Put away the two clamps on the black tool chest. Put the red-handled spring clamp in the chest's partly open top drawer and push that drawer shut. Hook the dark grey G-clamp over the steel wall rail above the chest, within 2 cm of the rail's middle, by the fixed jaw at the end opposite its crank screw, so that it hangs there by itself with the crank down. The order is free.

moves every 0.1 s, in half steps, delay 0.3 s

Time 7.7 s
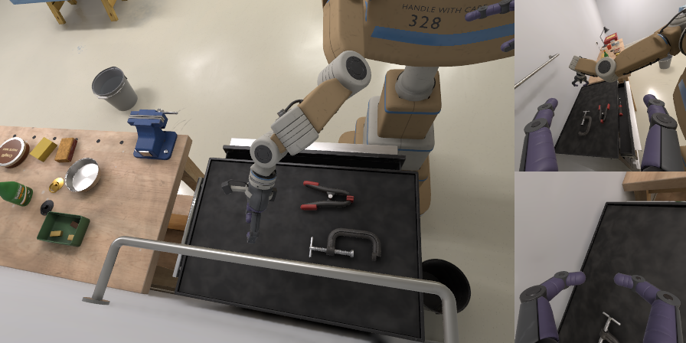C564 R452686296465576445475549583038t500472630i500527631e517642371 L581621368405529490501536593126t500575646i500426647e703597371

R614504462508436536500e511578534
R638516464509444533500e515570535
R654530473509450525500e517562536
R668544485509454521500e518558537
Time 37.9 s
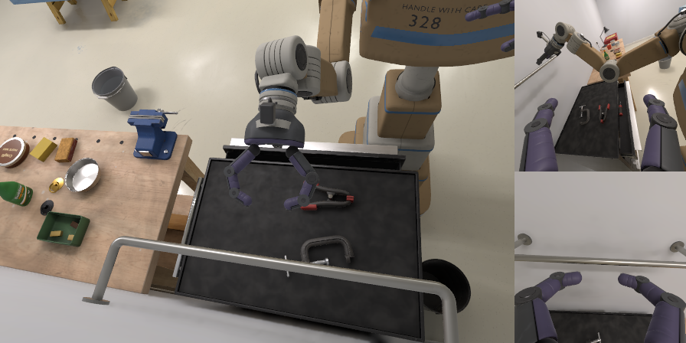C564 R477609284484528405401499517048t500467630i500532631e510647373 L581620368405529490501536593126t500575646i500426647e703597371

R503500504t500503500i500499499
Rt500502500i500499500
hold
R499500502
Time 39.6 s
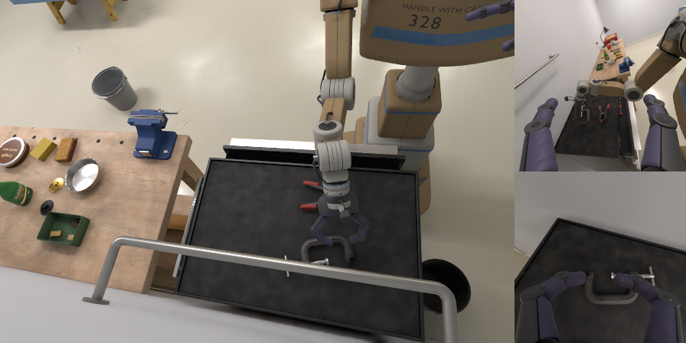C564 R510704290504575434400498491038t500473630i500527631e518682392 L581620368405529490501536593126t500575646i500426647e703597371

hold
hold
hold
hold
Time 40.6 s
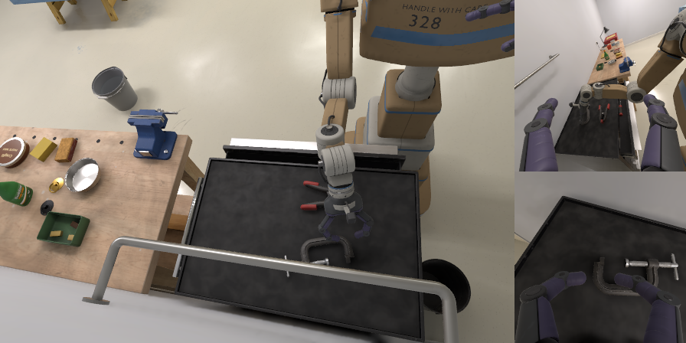C564 R514711293507579439401500488038t500473630i500527631e519684393 L581620368405529490501536593126t500575646i500426647e703597371

R501546489
R502556488
R502558492
R502554496
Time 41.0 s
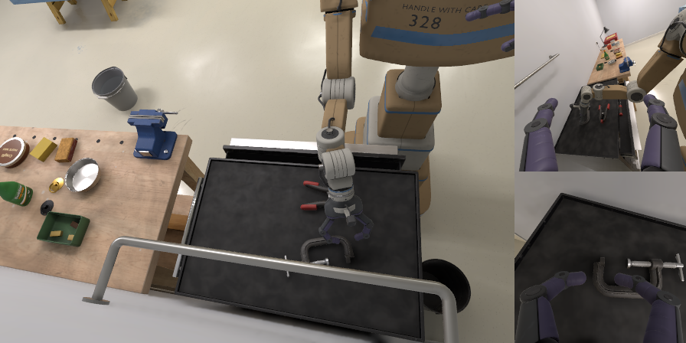C564 R514715292507579439401500488038t500473630i500527631e518684393 L581620368405529490501536593126t500575646i500426647e703597371

R499544502
R498532504
R500518504
hold
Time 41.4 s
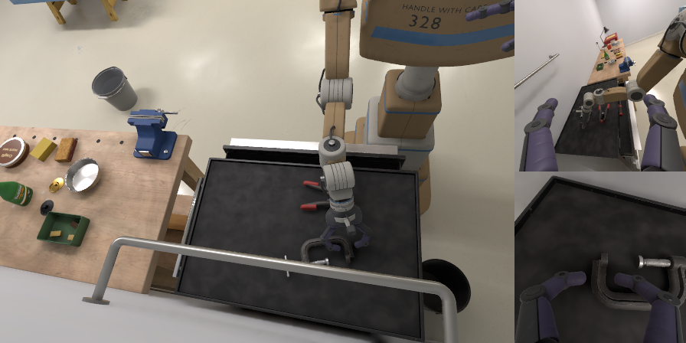C564 R515727290507579439401500488038t500473630i500527631e517684393 L581620368405529490501536593126t500575646i500426647e703597371

hold
hold
R499500502t500504500i500495500
R499504502
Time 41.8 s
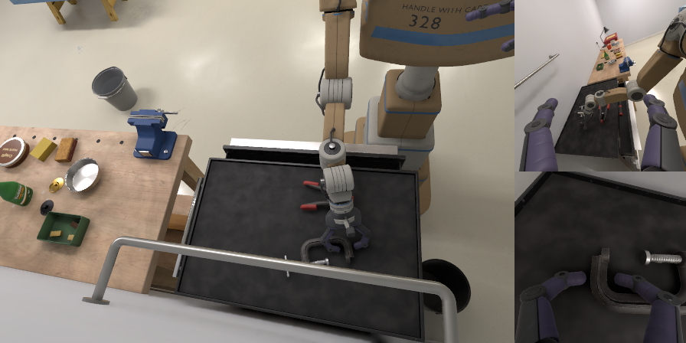C564 R515731290507579439401500488038t500473630i500527631e516685394 L581620368405529490501536593126t500575646i500426647e703597371

Rt500504500i500495500
Rt500503500i500495500
Ri500495500
Rt500502500i500495500
Rt500503500i500495500
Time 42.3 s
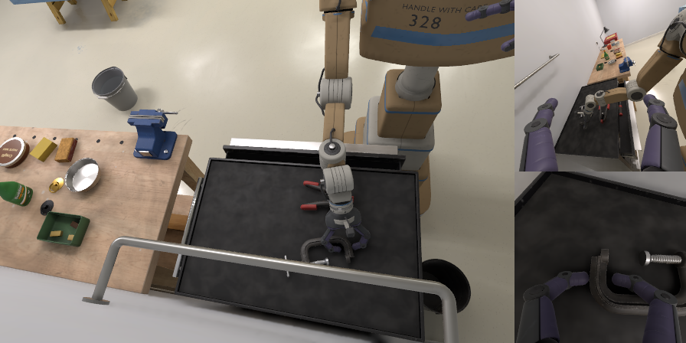C564 R514731290507579439401500488031t500476630i500524630e516684394 L581620368405529490501536593126t500575646i500426647e703597371

Ri500495500
Rt500503500i500496500
Rt500498501i500496501
Rt500501500i500497499
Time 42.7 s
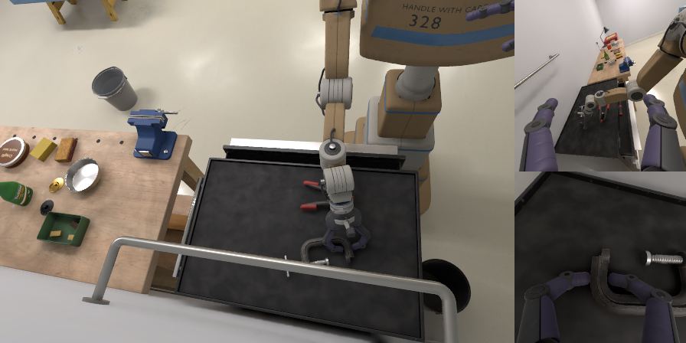C564 R515731290507579439401500488023t500479630i500518630e516684394 L581620368405529490501536593126t500575646i500426647e703597371

Rt500507497i500488494
Rt500513493i500482488
Rt500514492i500480486
Rt500515493i500479487
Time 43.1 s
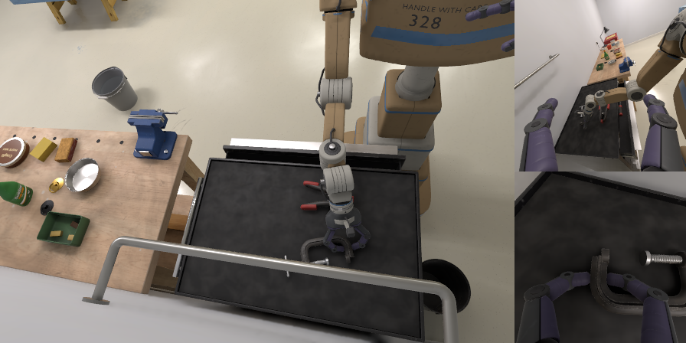C564 R515731290507579439401500488018t500479630i500515630e516684394 L581620368405529490501536593126t500575646i500426647e703597371

Rt500512495i500481490
Rt500513495
Rt500513494i500479488
R498496504
R495484504i500479487
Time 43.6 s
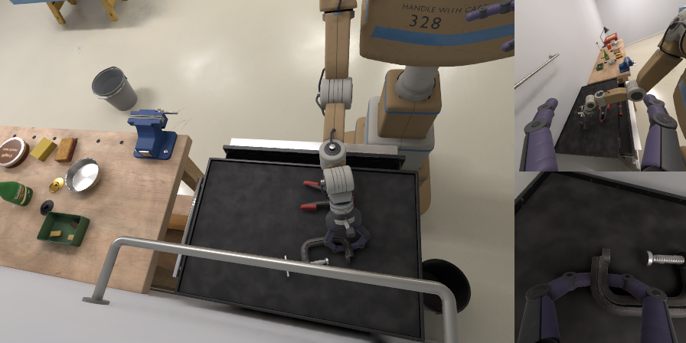C564 R515732290507579439401500488014t500483628i500513629e516684394 L581620368405529490501536593126t500575646i500426647e703597371

R492468502
R490454501t500512494i500481488
R490446501t500510495i500483490
R490444501t500512494i500480487
R490442501t500508496
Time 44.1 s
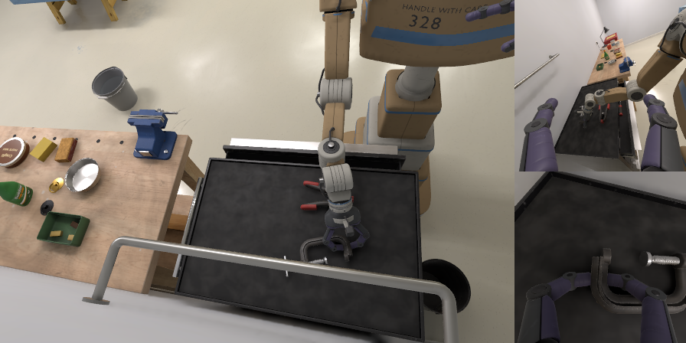C564 R514728290507579439401500489013t500483628i500513630e516685394 L581620368405529490501536593126t500575646i500426647e703597371

R481434501497502501500i500491494
R474428502t500510497i500486493
R460420498494500499500t500501505i500506506
R447416496491500500500t500499503i500501502e483472477
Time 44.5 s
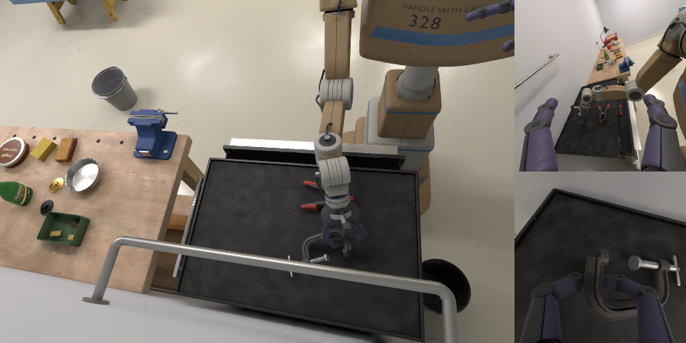C564 R511718290507579439401500489000t500490625i500503625e516683392 L581620368405529490501536593126t500575646i500426647e703597371

R436420497487500499500t500503498i500492495e478472479
R431428496485500499500t500512491i500480485
R440444497485500499500t500513492i500479485
R446450498485500499500
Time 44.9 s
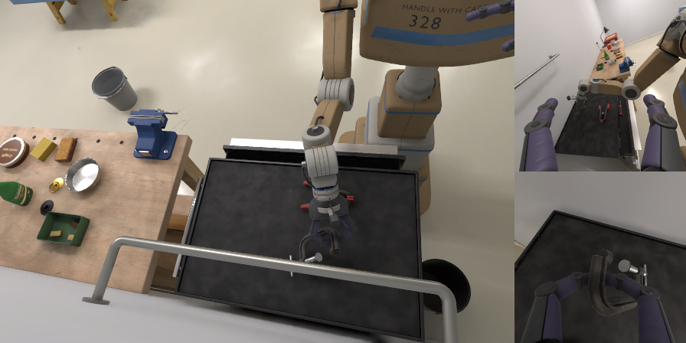C564 R502702289507575434401500489000t500491629i500506630e516680389 L581620368405529490501536593126t500575646i500426647e703597371

R449440497482502499500
R452422496480504498500t500512492i500480486
R458402498479508500500t500513492i500480485
R470392497481512501500
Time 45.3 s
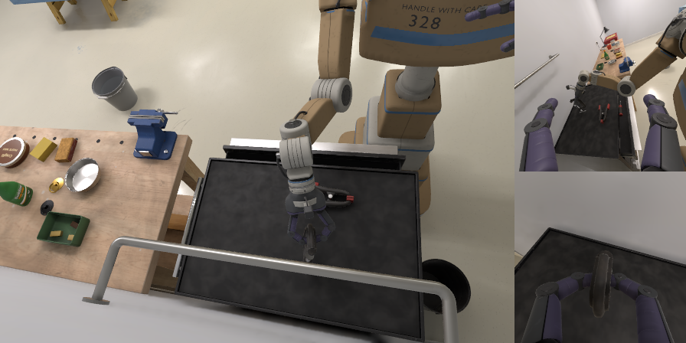C564 R490691287508568427401500489000t500493628i500503629e512676386 L581620368405529490501536593126t500575646i500426647e703597371

R480388498483512502500
R491420500488508500500t500513491i500479484
R498468504
hold
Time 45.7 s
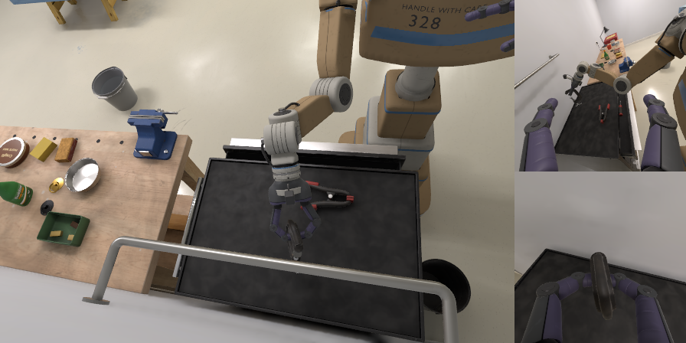C564 R482672285503557418400499495000t500493629i500503630e512671383 L581620368405529490501536593126t500575646i500426647e703597371

hold
R498480504497502501500
R496462503496504500500
R495440502491506500500
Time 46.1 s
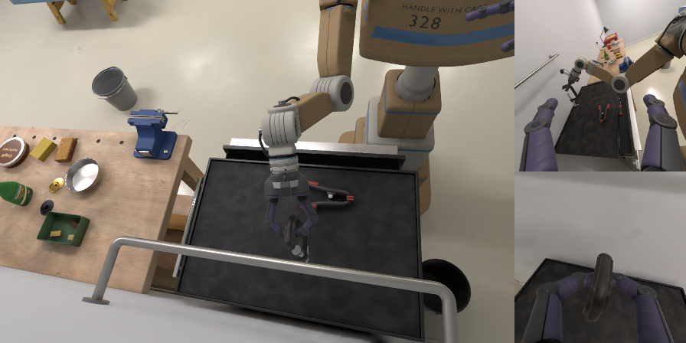C564 R481665285501554416400499497000t500493629i500503630e512668381 L581620368405529490501536593126t500575646i500426647e703597371

R493426501488506500500
R491408500486508501500
R489398499486510501500
R489398499486512501500
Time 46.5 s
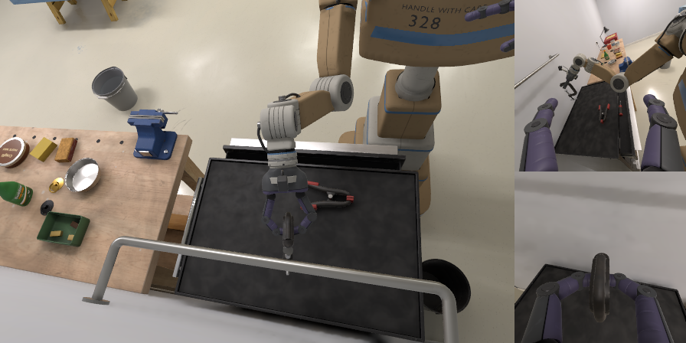C564 R480657285499550414400499501000t500493629i500503630e511667380 L581620368405530490501536593126t500575646i500426647e703597371

R488394498484512500500
R488394498484510500500
R489396499484510500500
R491406500486510501500
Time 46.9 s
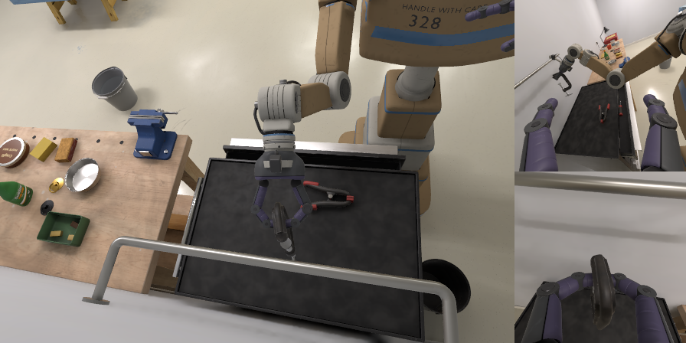C564 R478640284493543410400499507000t500493629i500503630e509660377 L581620368405529490501536593126t500575646i500426647e703597371

R493418501486508501500
R494438503488506500500
R496456503493504501500
R496476503
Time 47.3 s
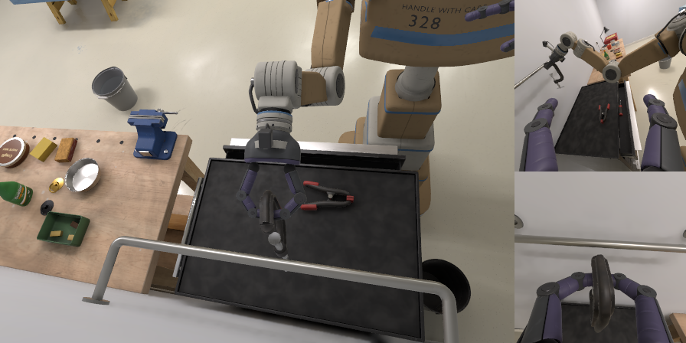C564 R475619282486532406401500515000t500493629i500503630e505652375 L581620368405529490501536593126t500575646i500426647e703597371

hold
hold
hold
hold
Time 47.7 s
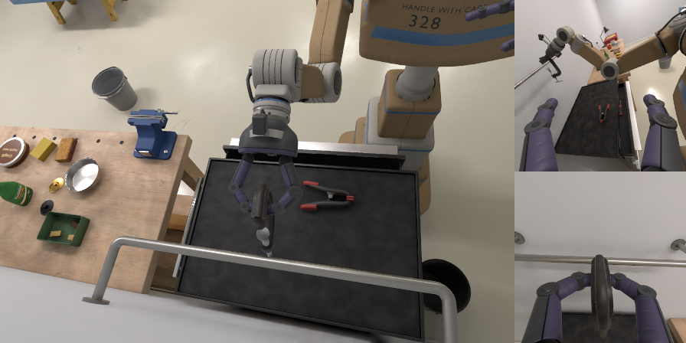C564 R474611282484528405401500517000t500493629i500503630e504648374 L581620368405529490501536593126t500575646i500426647e703597371

R502494505
R502494496
R500496484
R496498470e483480502
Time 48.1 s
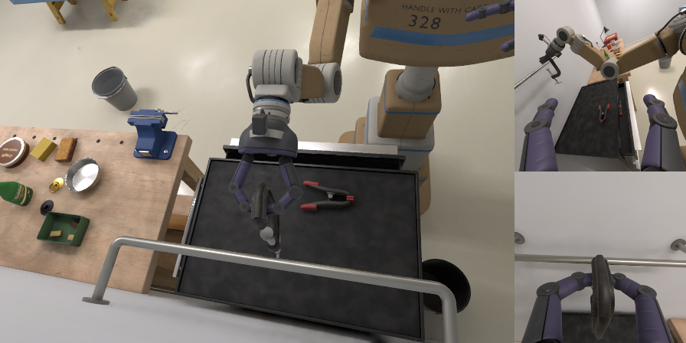C564 R474611282484528405401500517000t500493629i500503630e504648374 L581620368405529490501536593126t500575646i500426647e703597371

R495498463e480474503
R496496461
R496496461
R497500469
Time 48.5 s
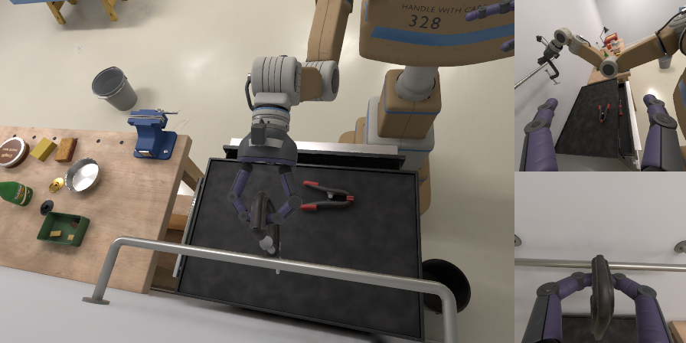C564 R473612277484528405401500517000t500493629i500503630e502646374 L581620368405529490501536593126t500575646i500426647e703597371

R496506477
R500508488
R501508498
R503506504
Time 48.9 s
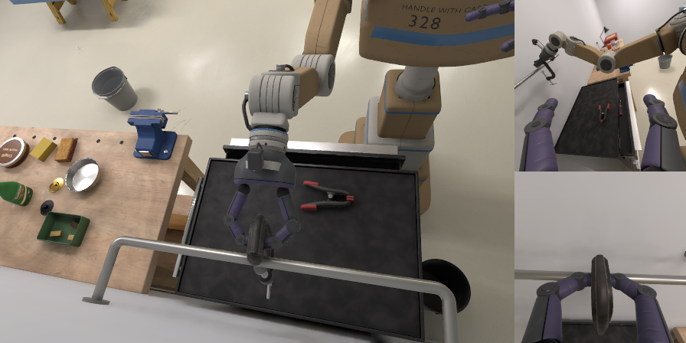C564 R472613269484528405401500517000t500493629i500503630e500639374 L581620368405529490501536593126t500575646i500426647e703597371

R503506506
R502506505
R502504505
R501504503
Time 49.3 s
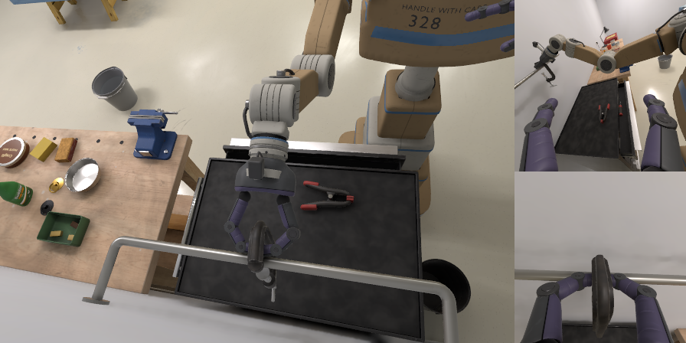C564 R472615267484528405401500517000t500493629i500503630e500640374 L581620368405529490501536593126t500575646i500426647e703597371

R501504503
R501506503
R502506501
R502506501500500500500
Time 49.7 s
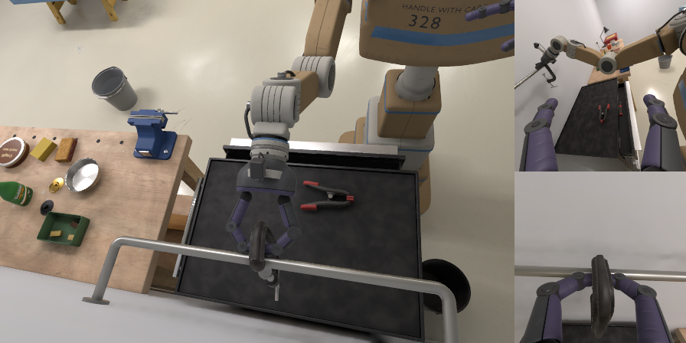C564 R472616268484527405401500517000t500493629i500503630e500641374 L581620368405529490501536593126t500575646i500426647e703597371

hold
hold
R500500500
hold
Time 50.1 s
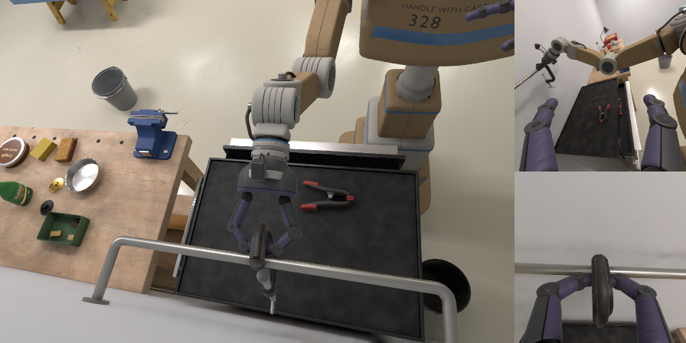C564 R472617268483527405401500517000t500493629i500503629e500643374 L581620368405529490501536593126t500575646i500426647e703597371

R499502502
R498506504
R499508506503500499500
R501508510
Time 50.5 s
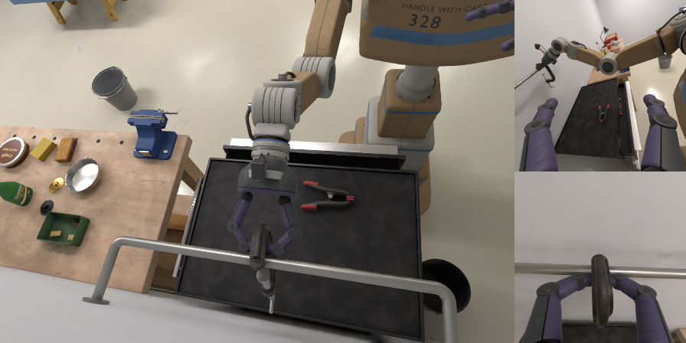C564 R472617268483527405401500517000t500493629i500503629e500643374 L581620368405529490501536593126t500575646i500426647e703597371

R502506513
R503500515
R503496515
R502494513
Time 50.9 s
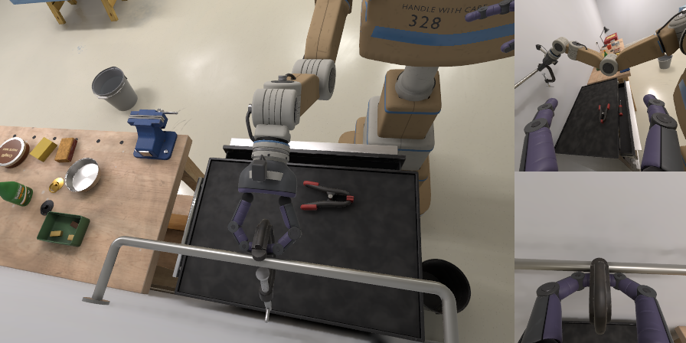C564 R472619269483528405401500517000t500493629i500503629e500644374 L581621368405530490501536593126t500575646i500426647e703597371

R503496511
hold
R502494505
hold
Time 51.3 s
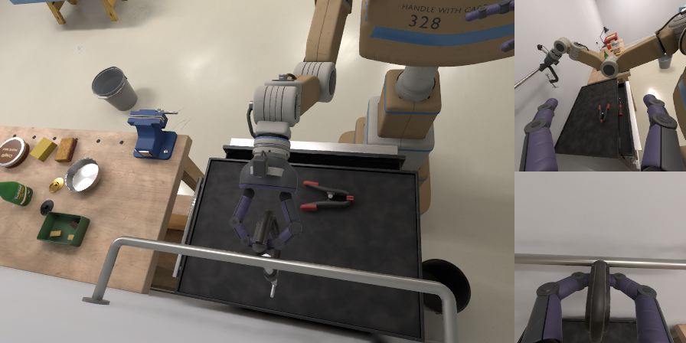C564 R473620271483528405401500517000t500493629i500503629e501647375 L581620368405529490501536593126t500575646i500426647e703597371

hold
hold
hold
R503494506
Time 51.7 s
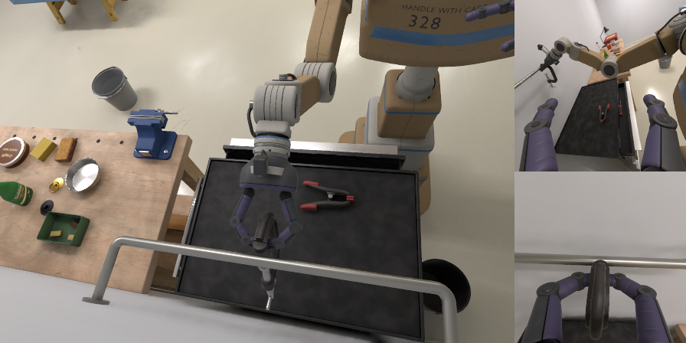C564 R473620271484528405401500517000t500493629i500503629e501647375 L581620368405529490501536593126t500575646i500426647e703597371

hold
hold
hold
R502486505
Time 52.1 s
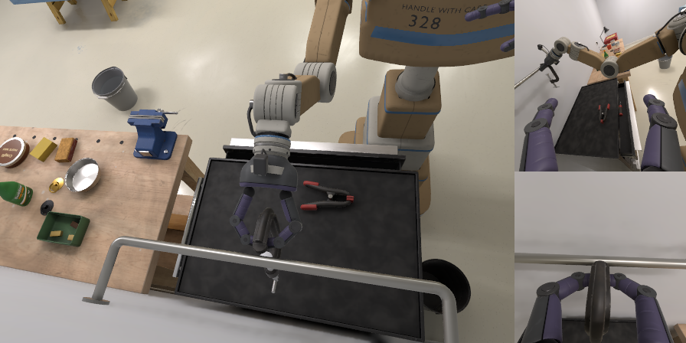C564 R473620271483528405401500517000t500493629i500503629e501647375 L581620368405529490501536593126t500575646i500426647e703597371

R502476505
R501472507501500498500
R502472505
R501472503503500499500
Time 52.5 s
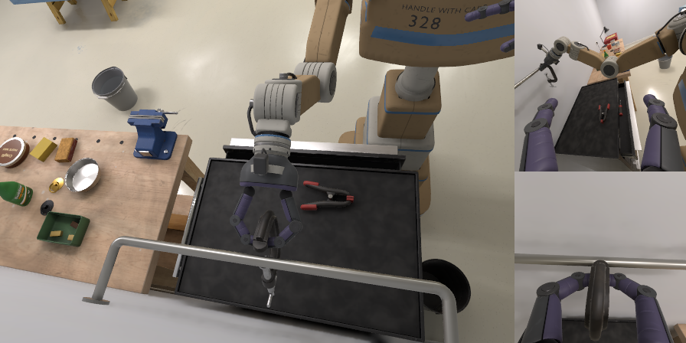C564 R473619271484528405401500517000t500493629i500503629e501647375 L581620368405529490501536593126t500575646i500426647e703597371

R499476497
R499478490504500500500
R499484486504500500500
R498490483505500498500
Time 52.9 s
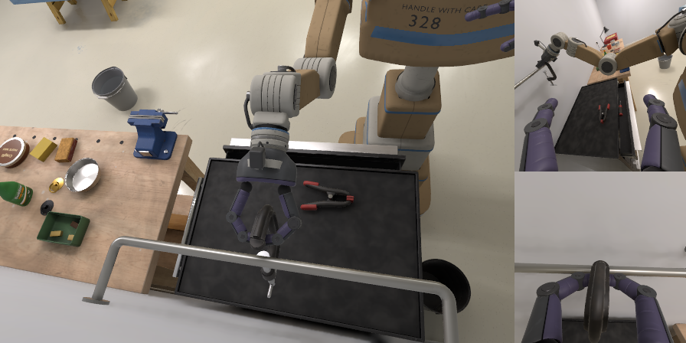C564 R473614271484529406401500517000t500493629i500503629e501642374 L581620368405529490501536593126t500575646i500426647e703597371

R496494482505500498500
R497494480
R497496480504500500500
R497494480505500498500
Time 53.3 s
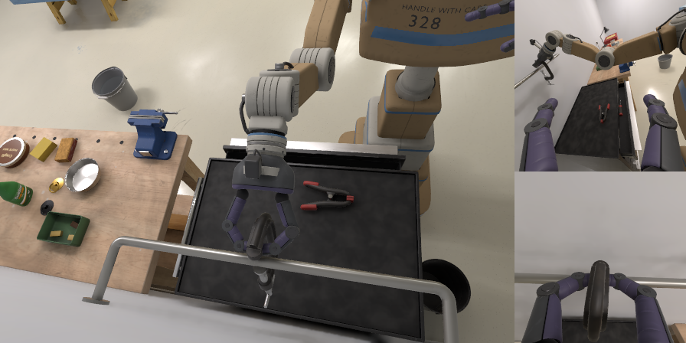C564 R472612267484533407401500517000t500493629i500503629e500634373 L581620368405529490501536593126t500575646i500426647e703597371

R497494485505500498500
R498498495
R503504506e513458505
R506506510502500501500e513492498
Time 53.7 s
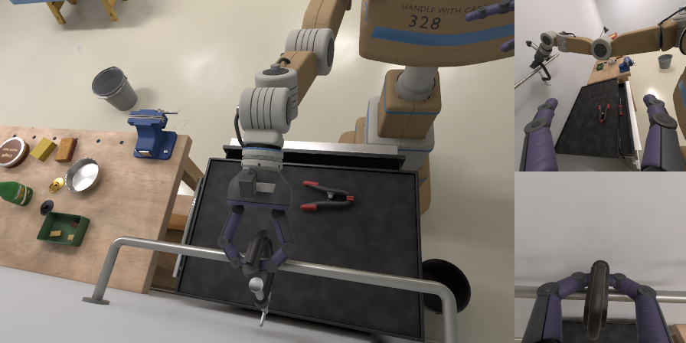C564 R471612261484536408401501517000t500493629i500503630e499622374 L581620368405529490501536593126t500575646i500426647e703597371

Re508498498
hold
hold
hold
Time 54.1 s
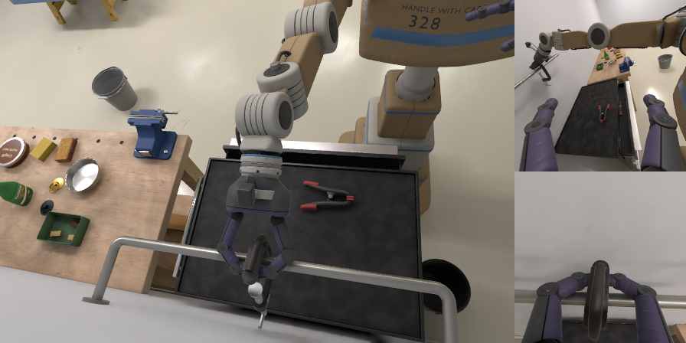C564 R470613260484537409401500517000t500493629i500503630e500611376 L581620368405529490501536593126t500575646i500426647e703597371

hold
hold
R503500511
R503502511501502498500
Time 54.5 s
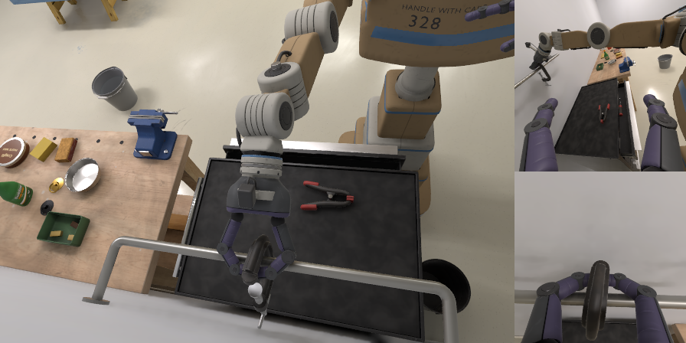C564 R470614259484537409401500517000t500493629i500503630e501611376 L581620368405529490501536593126t500575646i500426647e703597371

R503502511e498516499
Re497522496
R503502511e501520498
Re500508500
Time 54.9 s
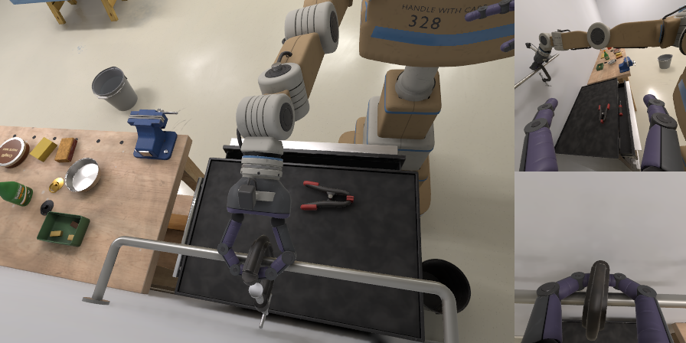C564 R470614259484538409402500518000t500493629i500503630e501611376 L581620368405530490501536593126t500575646i500426647e703597371

Re502502501
R503496511e503498504
Re501496503
Re500496504
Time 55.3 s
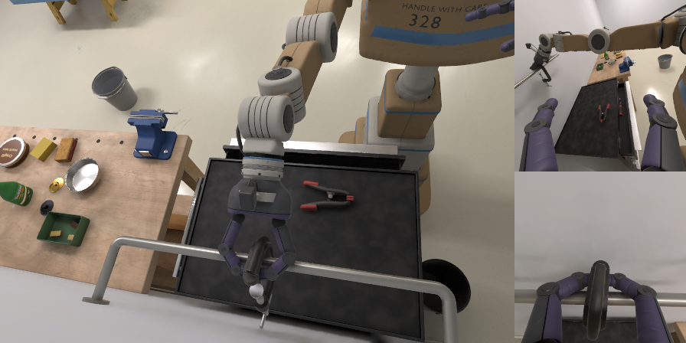C564 R471615259484538409402501518000t500493629i500503630e501615375 L581620368405530490501536593126t500575646i500426647e703597371

Re500494504
Re500496504
Re501496503
Re501498503
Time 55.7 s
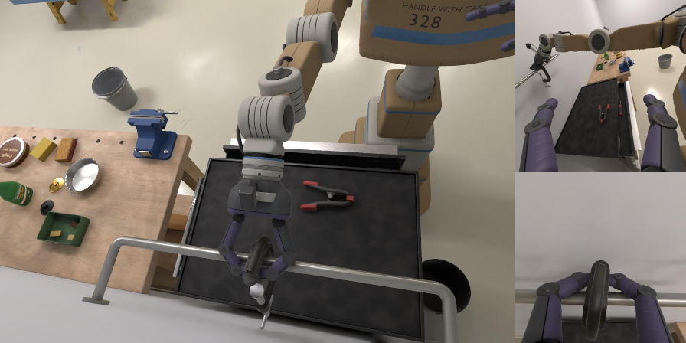C564 R471615259484538409402500518000t500493629i500503630e501615375 L581620368405529490501536593126t500575646i500426647e703597371

Re501496503
Re500496504
Re500496504
Re501496503
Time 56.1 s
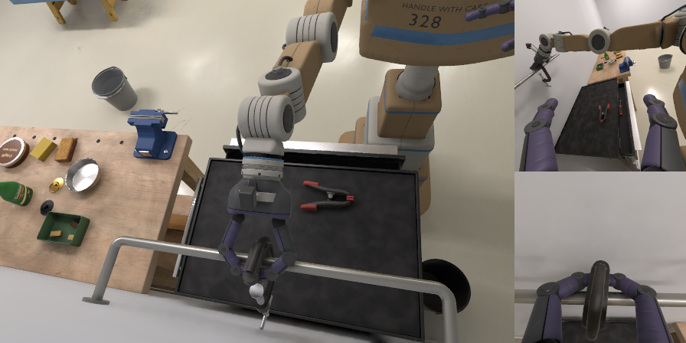C564 R471615259484538409402500518000t500493629i500503630e501615375 L581620368405529490501536593126t500575646i500426647e703596371

Re501498503
R505498512e503502504
R503500511e504506502
Re502506501
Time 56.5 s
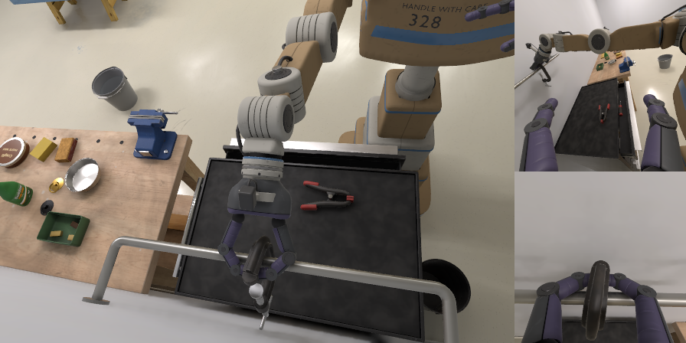C564 R470615259484538409402500518000t500493629i500503630e501615375 L581620368405529490501536593126t500575646i500426647e703597371

R503498511e502506501
R502502513e502510501
Re502506501
R502496508
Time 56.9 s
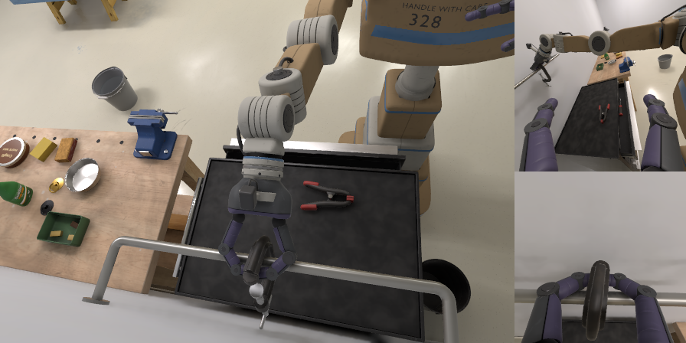C564 R471615259484538409402500518000t500493629i500503630e501616374 L581620368405529490501536593126t500575646i500426647e703596371

hold
R503496511
hold
hold
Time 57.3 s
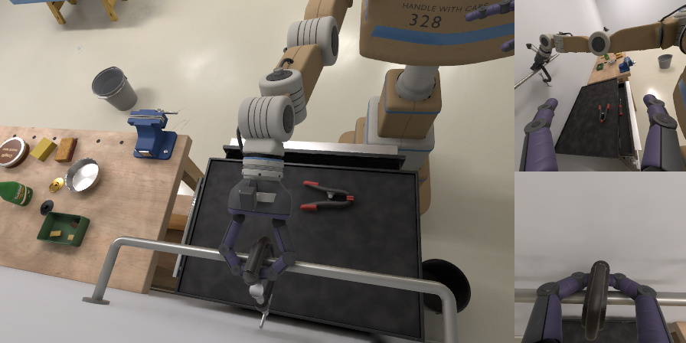C564 R471615259484538409402501518000t500493629i500503630e501617374 L581620368405529490501536593126t500575646i500426647e703596371

hold
hold
R503498511e500512496 L500490504e500498496
Re501516494 L500480504e499486497
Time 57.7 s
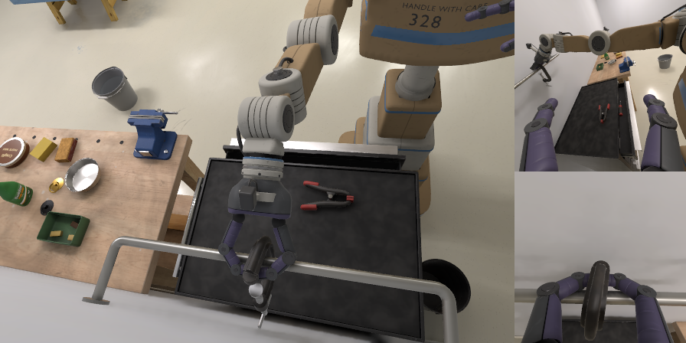C564 R470615259484538409402501518000t500493629i500503630e501616374 L581620368405529490501536593126t500575646i500426647e703596371

L501472503e499478497
R502500508e503506495 L502466505e499472497
Re505504496 L502460505e500468496
Re502500496 L500458504e499464497
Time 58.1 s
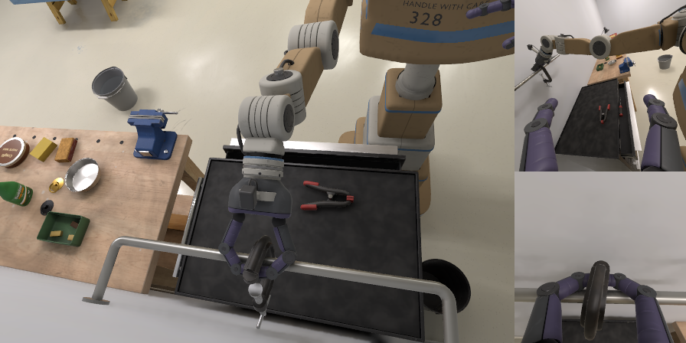C564 R471615260484538409402501518000t500493629i500503630e501618374 L581618368405529490501536593126t500575646i500426647e703595371

R502498508e503496499 L501458503e499464497
Re502494501 L501460503e499466497
Re502492501 L500462504e500468496
Re502490501 L500470504e498474495
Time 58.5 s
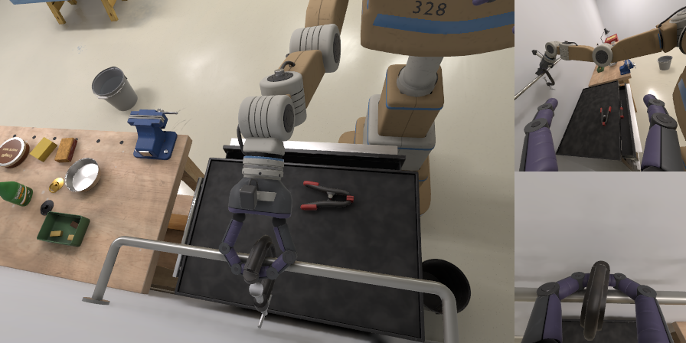C564 R471615260484538409402500518000t500493629i500503630e502620373 L581611368405529490501536593126t500575646i500426647e703588371

R502496508e502490501 L502476505e498482495
L503484504e499492497
hold
L500496504
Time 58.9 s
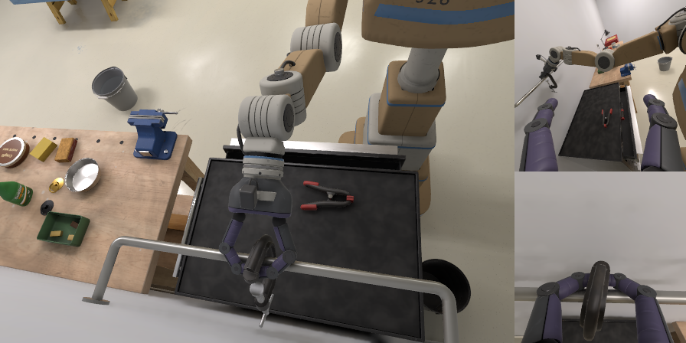C564 R471615260484538409402500518000t500493629i500503630e502619373 L581604368405529490501536593126t500575646i500426647e703580371

hold
hold
hold
R502496505
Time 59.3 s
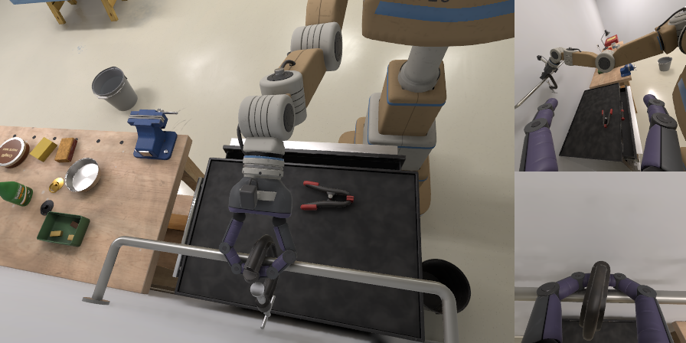C564 R471615260484538409402500518000t500493629i500503630e503619373 L581603368405530490501536593126t500575646i500426647e703579371

R501494503
R502496501500500500500
R500496500502500501500
R500496500503500499500
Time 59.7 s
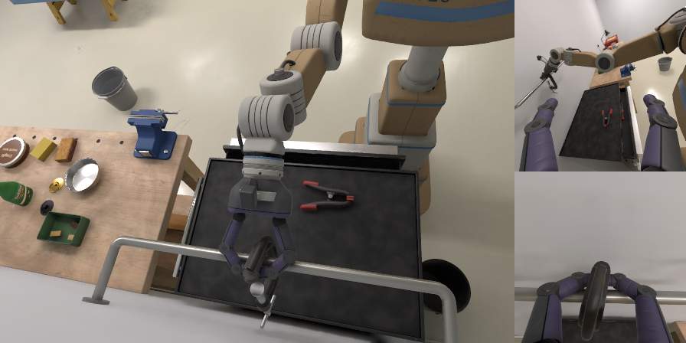C564 R471615260484538409402500518000t500493629i500503630e503619373 L581603368405529490501536593126t500575646i500426647e703579371

R500498500503500499500
R502496501503500499500
R501496503
R502496505503500499500
